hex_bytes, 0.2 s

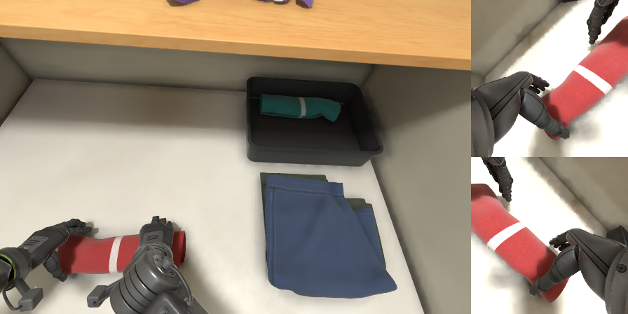R -144 542 85, -8 99 -8, -22 6 97, 81, tips 13 -10 103, 18 87 105, 3 90 105, -10 90 103, -23 85 87. L -312 544 75, 9 99 -8, -10 -7 -99, 81, tips 12 10 103, 18 -90 104, 3 -90 105, -11 -91 103, -23 -86 87. Base. Camera 590, 6 85 52, 100 -7 0

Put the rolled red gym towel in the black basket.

7F48058958008008000008008008008008008008008008008008008008008008007FB7FF88A800800800000800800800800800800800800800800800800800800800800800800
